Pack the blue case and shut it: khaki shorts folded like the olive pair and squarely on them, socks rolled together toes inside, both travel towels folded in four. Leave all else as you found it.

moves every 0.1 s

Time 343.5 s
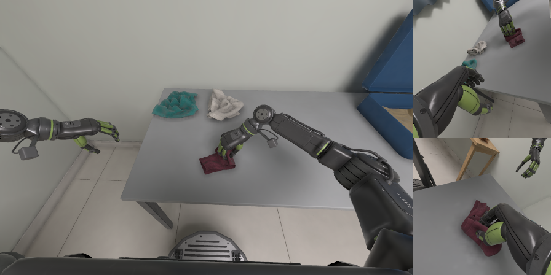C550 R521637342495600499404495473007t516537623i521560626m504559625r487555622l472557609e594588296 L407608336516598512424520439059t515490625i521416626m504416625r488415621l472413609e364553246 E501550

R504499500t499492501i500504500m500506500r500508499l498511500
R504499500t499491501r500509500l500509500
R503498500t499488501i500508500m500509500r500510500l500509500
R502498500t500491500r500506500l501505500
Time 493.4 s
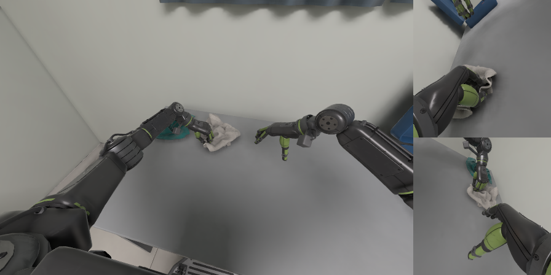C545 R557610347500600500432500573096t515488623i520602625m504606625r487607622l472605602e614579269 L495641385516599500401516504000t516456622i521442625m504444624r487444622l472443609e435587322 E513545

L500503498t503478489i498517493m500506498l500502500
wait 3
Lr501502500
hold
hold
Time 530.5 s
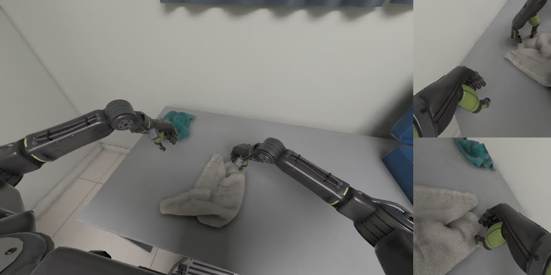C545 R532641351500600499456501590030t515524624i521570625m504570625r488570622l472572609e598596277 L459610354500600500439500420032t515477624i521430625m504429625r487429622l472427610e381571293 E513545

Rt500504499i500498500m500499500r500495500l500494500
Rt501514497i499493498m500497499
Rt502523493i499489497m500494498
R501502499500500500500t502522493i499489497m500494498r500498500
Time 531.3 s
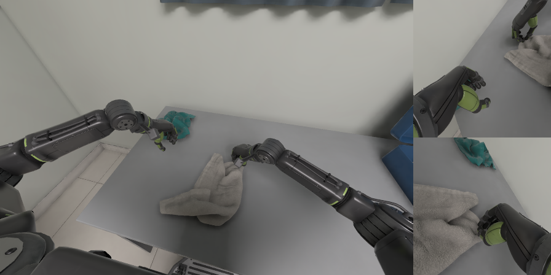C545 R532642351501600499457501590001t517544620i520559624m504562624r488561622l472562609e598596277 L459610353500600500439500420032t515477624i521430625m504429625r487429622l472427610e380571293 E513545

R501502498t499496502i500499500r500497500
Rt499495502i500500501r500497500l501498500
Rt499495502i500501501r500497500l501498500
R501503498t499494502
Rt499494502i500502501m500500501r499500500
Rt499492502i500503501m500501501r500503500l500503500
Rt499490503i501504501m500502501r500506500l500506500
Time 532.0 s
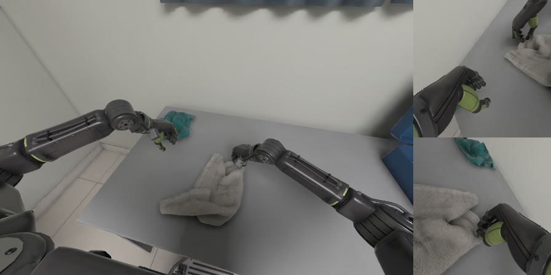C545 R532642351501600499456501590006t516540622i520560625m504562625r487558622l473560609e598596277 L459610353500600500440500420032t515477624i521430625m504429625r487429622l472427610e381571293 E513545

Rt499490502i501504500m500503500r500506500l500507500
Rt499490502i500504500
Rt499490502i500504500r500502500
Rt499495502i500501501r500496500l500495500
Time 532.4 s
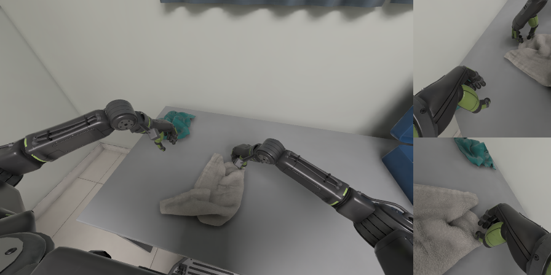C545 R532642351501600499456501590015t515534623i521564625m504564624r487564622l473567609e598596277 L459610353500600500439500420032t515477624i521430625m504429625r487429622l472427610e381571293 E513545

R501503498t500503499i500496499m500499500r500495500
Rt501512497i500492498m500497500
Rt502517494i499490497m500496499
Rt502519492i499490496m500495498
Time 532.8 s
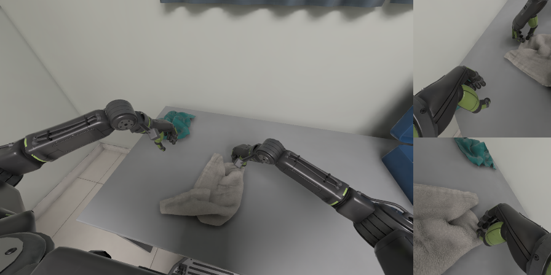C545 R532642351501600499457501590003t516542621i521559624m504562625r487560622l473562609e598596277 L459610354500600500439500420032t515477624i521430625m504429625r487429622l472427610e381571293 E513545

Rt502515493i500491497m500494498r500499500l500499500
Rt502514494
R501502499t502514494i500490497m500495499r500499500l500499500
Rt501514494r500498500l500498500
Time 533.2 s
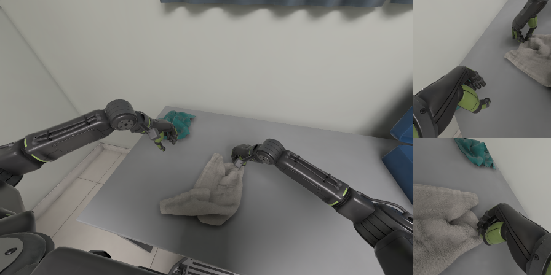C545 R532642351501600499456501590000t517546620i521559624m504559624r487558622l473560609e598596277 L459610354500600500439500420032t515477624i521430625m504429625r487429622l472427610e381571293 E513545

R501503499t501514493i499488496m500495498r500498500l500498500
Rt501515493r500498500l500498500
hold
R502503498i499488496m500495499r500499500l500499500
Rr500499500l500499500
Rt501515493i499487495r500499500
Rt501516493m501495498r500499500l500499500
Ri499487495r500499500l500499500
Ri498486495r500499500l500499500
Rt501516492m500494498r500499500l500499500
hold
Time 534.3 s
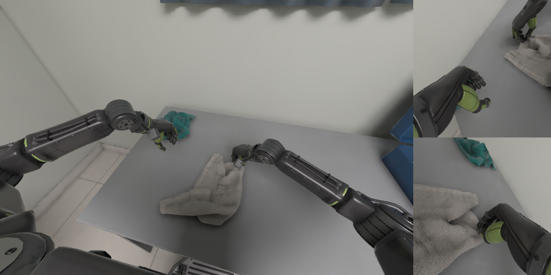C545 R532642351501600499456501590000t517547621i521558625m504557624r487554622l472556609e598596277 L459610354500600500439500420032t515477624i521430625m504429625r487429622l472427610e381571294 E513545

Rr500499500l500499500
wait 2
R503499498t502517492 L503499500
R504494499 L506500500501499500500
R507490499i499485494m501494498 L512501501
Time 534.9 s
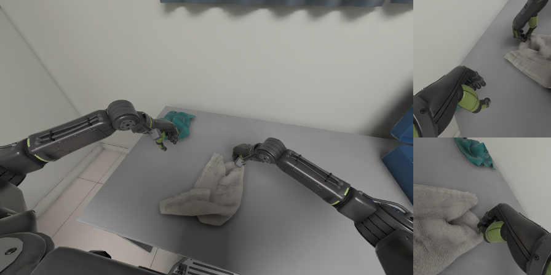C545 R533641351501600499456501590000t517551620i520556625m503557624r487553622l472555609e598596277 L461610354500600500440500420032t515477624i521430625m504429625r487429622l472427610e381571294 E513545

R510488499500501500500m501493497r500499500l500499500 L518503502500498500500
R511489499500505500500t501513493 L520503502500498501500
R512491499500510500500i500486494 L519504501500497501500r500501500l500501500
R513493498500512500500 L519505501501497500500t500495500i500502500m500501500
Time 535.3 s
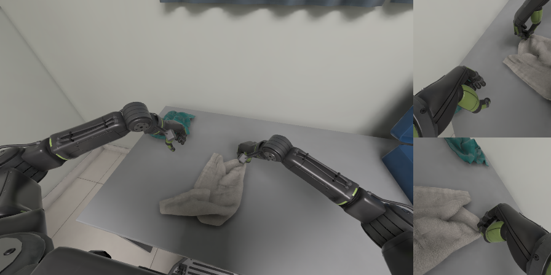C545 R538637351501600499466502594000t517551620i521557625m504557625r487552622l472554609e600594275 L468613355500600500443500418032t515477624i521430625m504429625r488429622l472427610e387575300 E513545

R514495498500511500500 L519505501501497500500t500501500i500499500m500499500
R515496498500509500500i499485494 L520506501500497500500t500496499i500502500m500501500
R515496498500508500500 L520506501t500502500i500499500
R515496498500508500500 L520506501500498500500
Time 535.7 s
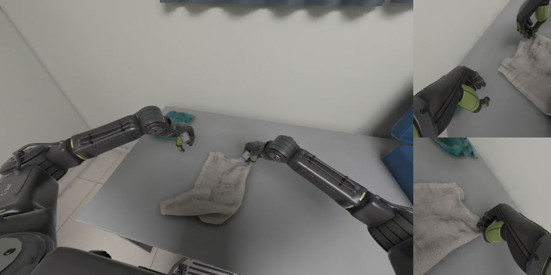C545 R544635350501600499479501598000t517551620i522557625m504557625r487552622l472554609e602594273 L477616356500600500446500416029t515475624i521431625m504430625r488430621l472427610e393580305 E513545

R515497497500507500500 L519506501t500502500i500499500m500499500
R516497497500507500500 L519507501501498500500t500501500m500500501
R516497497500507500500 L519507501
R516497498501506500500 L520506500500498500500m500501500
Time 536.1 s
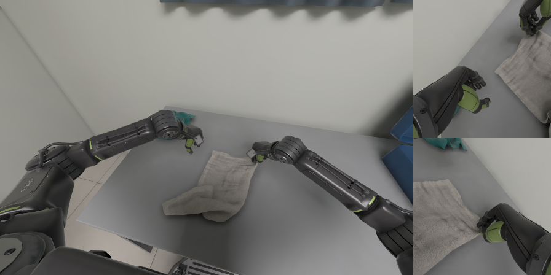C545 R550634349500600499489501599000t517551620i522557625m504557625r487552622l472554609e605594270 L485619357500600500448500414031t515476624i521430625m504430626r488430621l472427610e400584309 E513545

R515498498501506500500 L520506500
R515498497500506500500 L520507501500499500500
R516498497500506500500 L519507501500498500500
R516498497500505500500 L518506501
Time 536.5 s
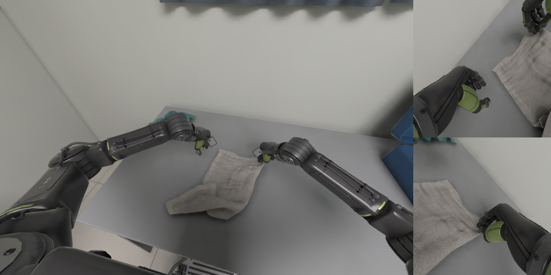C545 R557634349500600499498501600000t517551620i522557625m504556624r487552622l472554609e608594267 L493622358500600500451500413031t515476624i521430625m504431625r488430621l472427610e408587312 E513545

R516498497500505500500 L519506500501499500500
R515498498500505500500 L519507500501499500500t500496500i500502500m500501500
R515498498500505500500 L518507501500498500500t500501500i500499500m501500500
R512499498500504500500e505495497 L514505501t500495500i500502500m500502500
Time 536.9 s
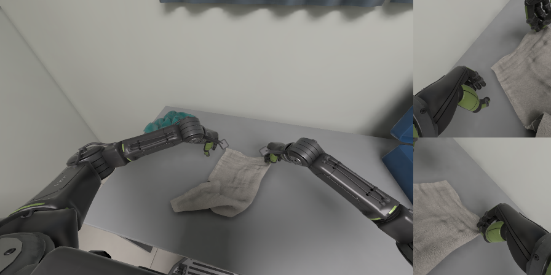C545 R564634348500600499506501600000t517551620i522557625m504556624r487552622l472554609e610593264 L501625359500600500453500412029t515475624i521431625m504431625r488430621l472427610e416590315 E513545

R508499498500503500500 L510503500t500501500i500499500m500499500
R504498499 L505501499m500499500
Li500499500m500499500
L500499499
hold
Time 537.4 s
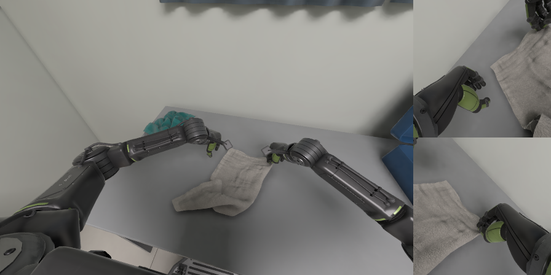C545 R565634348500600499507501600000t517551620i522557625m504556624r487552622l472554609e611592263 L503626359500600500453500412030t515476624i521430625m504430625r488430621l472427610e419591315 E513545

hold
hold
R499499499 L499499499
R498499499 L498499500
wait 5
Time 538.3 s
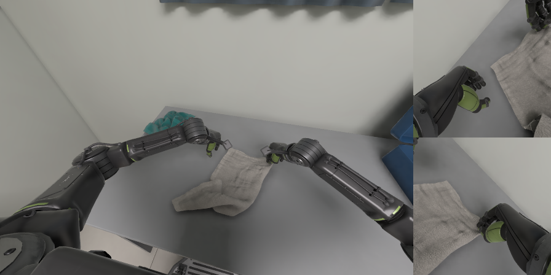C545 R565634348500600499507501600000t517551620i522557625m504556624r487552622l472554609e611592264 L503626359500600500453500412030t515476624i521430625m504430625r488430621l472427610e419591315 E513545

R500499499500499500500 L502499500
R500498499500497500500 L506499502500501500500
R500498499501495500500 L511500505500502500500e509496505
R500499500501494500500 L514500506501503500500
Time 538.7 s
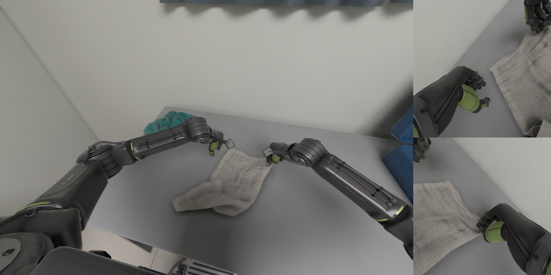C545 R565634348500600500502500600000t517551620i522557625m504556624r487552622l472554609e612591263 L506627361500600500451500413030t515476624i521430625m504430625r488430621l472427610e421590317 E513545

R499500499500493500500 L514500507501503500500
R499499499500493500500 L514501506500503500500
R499498499501492500500 L514501506500503500500
R500498499501492500500 L515502506500503499500
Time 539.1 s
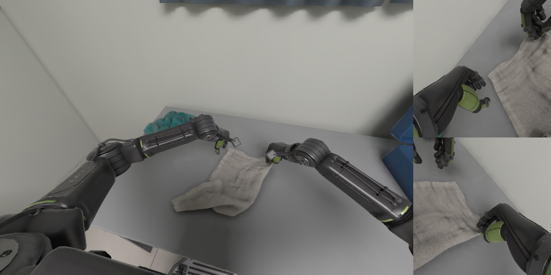C545 R565634348500600500491500600000t517551619i522557625m504556624r487552622l472554609e613590262 L513628364500600500447500415030t515476624i521430625m504430625r488430621l472427610e427590318 E513545

R500499499500491500500 L514503507500504499500
R499499499500491500500 L513503507500504500500
R499499499500490500500 L513503506500504500500
R499498499500490500500 L513504505501504500500
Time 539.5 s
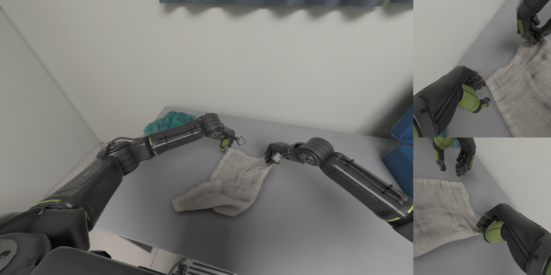C545 R565634348500600500477500597000t517551619i522557625m504556624r487552622l472554609e614589261 L519630367500600500442500419030t515476624i521430625m504430625r488430621l472427610e433590320 E513545

R499498500501490500500 L511505504501504500500
R499498500501491500500 L510505504500504499500
R500499499500494500500 L509508504
L509510503
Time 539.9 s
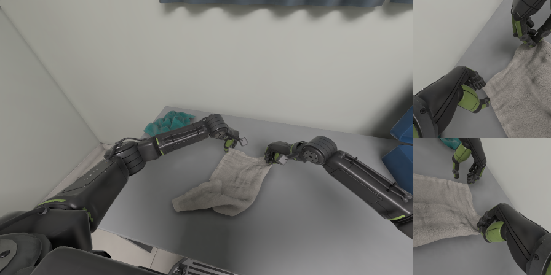C545 R565634348500600500466500594000t517551619i522557625m504556624r487552622l472554609e615588261 L524633369500600500438500421030t515476624i521430625m504430625r488430621l472427610e437590320 E513545

L508513502
L506513502
L503511501
L501508500
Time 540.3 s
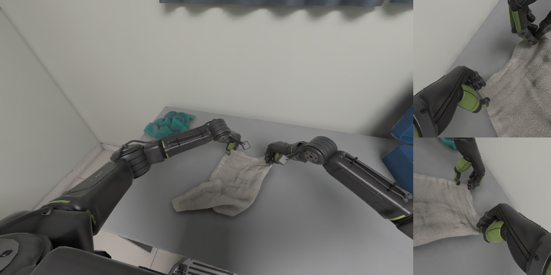C545 R565634348500600500466500594000t517551619i522557625m504556624r487552622l472554609e615588261 L526639370500600500438500421030t515476624i521430625m504430625r488430621l472427610e441592319 E513545

L500504499
hold
hold
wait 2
L499500499
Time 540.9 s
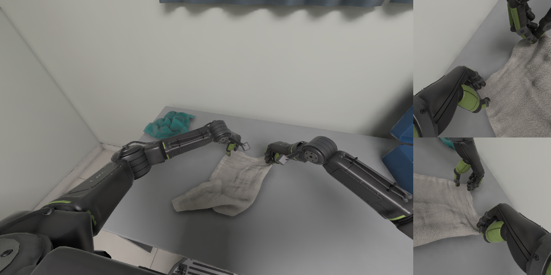C545 R565634348500600500466500594000t517551619i522557625m504556624r487552622l472554609e615588261 L526640370500600500438500421030t515476624i521430625m504430625r488430621l472427610e441593319 E513545

L499502499
L499502499
L499502500
L499502500
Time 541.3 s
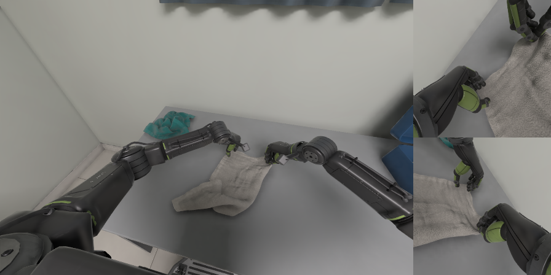C545 R565634348500600500466500594000t517551619i522557625m504556624r487552622l472554609e615588261 L526641370500600500438500421030t515476624i521431625m504431625r488430621l472427610e441594319 E513545

L499502499
hold
Lt500500501
L498502499
Li500500501
hold
Lm500499501
Lt501500500
hold
L498503499
Li500499500
hold
Li500499499
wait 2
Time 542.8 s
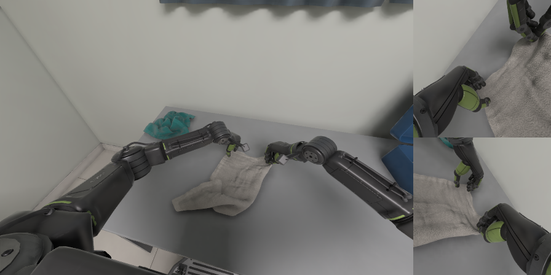C545 R565634348500600500466500594000t517551619i522557625m504556624r487552622l472554609e615588261 L526641370501600500438501421029t515476625i521431625m504431625r488430621l472427610e441594319 E513545

L499503499t500495499i500501500m500501500r500506500l500507500
Lt501490498i500504500m500503499
Lt501484496i500507499m500504499r500505500
L498503499t501486496i500507499
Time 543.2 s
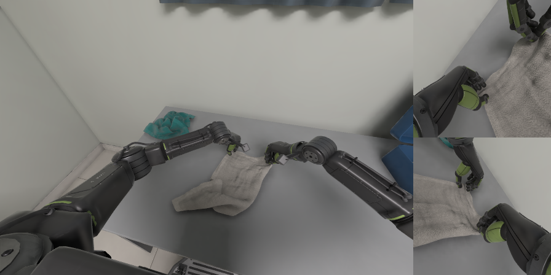C545 R565634348500600500466500594000t517551619i522557625m504556624r487552622l472554609e615588261 L527641370501600500438501421014t516464622i521435624m504434624r488436622l472434610e441594319 E513545

Lt501486496i499508498m500505499r500502500l500502500
Lt501493498r500502500
L498503498t500499500i500502500m500502500r500503500l500503500
Lt500503502i500501501m500500501r500503500
